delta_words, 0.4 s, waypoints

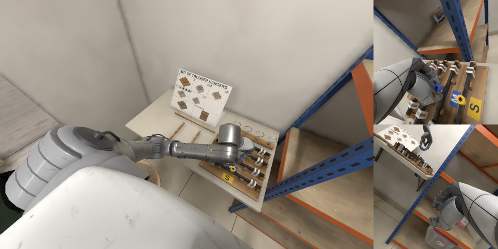R 300 781 -216, 23 87 44, 41 -50 76, 26, tips 15 30 134, 25 71 135, 6 72 136, -11 72 131. L 263 590 277, 0 100 0, -96 0 -28, 18, tips 15 -32 134, 26 -66 135, 7 -66 136, -11 -44 67. Base. Head 33 51. Camera 1593, 0 78 63, 100 0 0

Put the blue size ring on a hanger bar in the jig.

R right 0 open 1t500500500 L right 13 down 16 away 17 tipnear 1 close 4t500497499i500501500m500502499r500500501 B500500500
